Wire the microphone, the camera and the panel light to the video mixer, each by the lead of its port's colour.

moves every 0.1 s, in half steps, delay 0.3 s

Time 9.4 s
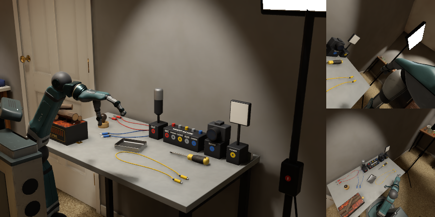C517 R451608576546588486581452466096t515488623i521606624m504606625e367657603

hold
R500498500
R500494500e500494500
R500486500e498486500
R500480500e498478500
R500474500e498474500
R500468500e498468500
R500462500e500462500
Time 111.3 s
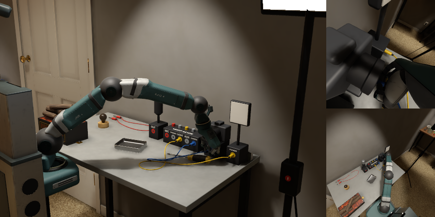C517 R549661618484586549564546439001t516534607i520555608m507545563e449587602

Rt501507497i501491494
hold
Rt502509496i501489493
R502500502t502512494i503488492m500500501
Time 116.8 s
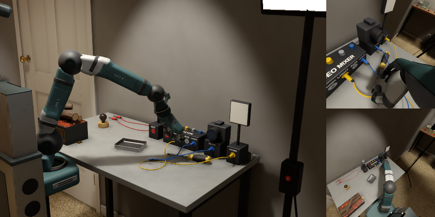C517 R507649627487589545580536452011t517528606i517565608m507544574e408559601

R423504580501472494500
R426504585501470494500
R429504589501468494500
R429506591501466494500
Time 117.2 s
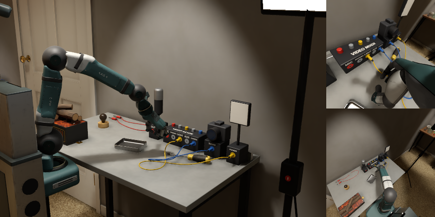C517 R489650640484590541589531467011t517528606i517565608m507544574e394556600

R429506591503466493500
R430504593503466493500
R428504593503466493500
R428504593505466493500
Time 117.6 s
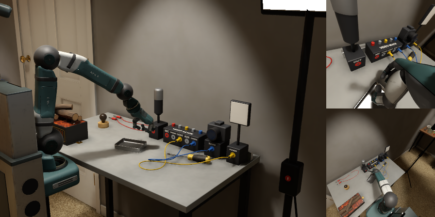C517 R473651657480591537596526490011t517528606i517565608m507544574e387556599

R432504594505468493500
R435506596505468493500
R438506601505468493500
R443504604505470495500
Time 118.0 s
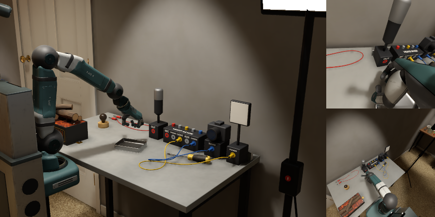C517 R458652675476591533597520514011t517528606i517565608m507544574e386556599

R451502607505472495500
R458504609505474493500
R464504610507476492500
R470504611507478494500
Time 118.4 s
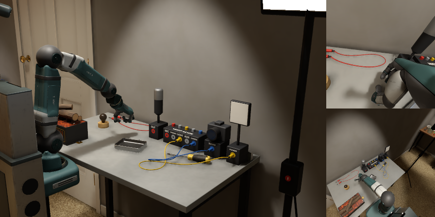C517 R446653694474592529592514537011t517528606i517565608m507544574e389556605

R475504612507480494500
R477504613507482494500
R477508611507482494500
R478512607507484494500
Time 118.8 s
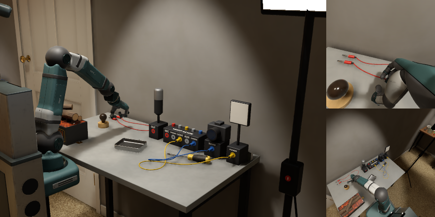C517 R439654717473592527584508554011t517528606i517565608m507544574e394559617

R480522590505488495500
R484530571505490497500
R489530543
R494526518
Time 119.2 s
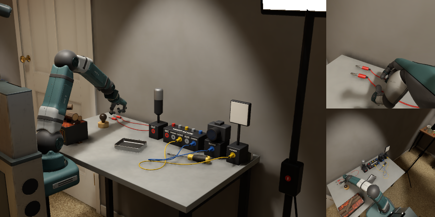C517 R434656739474593527576502564011t517528606i517565608m507544574e398565632

R499514504
R500506500500500500500
hold
R500500500
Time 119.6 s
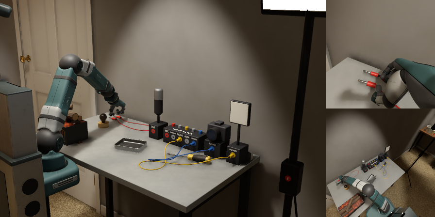C517 R431662749474592528573500568011t517528606i517565608m507544574e399570641

hold
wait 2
R497514507500498500500
R493528516
R493534516500498500500
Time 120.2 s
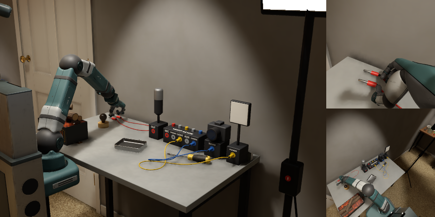C517 R431662749474592528573500568011t517528606i517565608m507544574e400570641

R496528509
R497520505
R497514503
R498508500
